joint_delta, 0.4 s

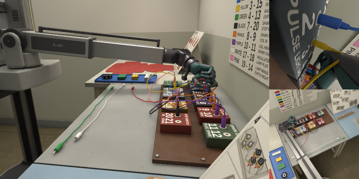R joints -10 83 319 -72 -66 12, 917 -57 64, -12 -92 -38, 99 -11 -4, 0, tips 17 38 104, 19 56 103, 7 32 70, -8 29 64, -17 31 57. Torso joints 609. Base. Camera 797 -886 314, -20 93 -30, 98 20 -2

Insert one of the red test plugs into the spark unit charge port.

R500497501499499501500t505517486i503486492m500500500r500500499l501500501 B500500500
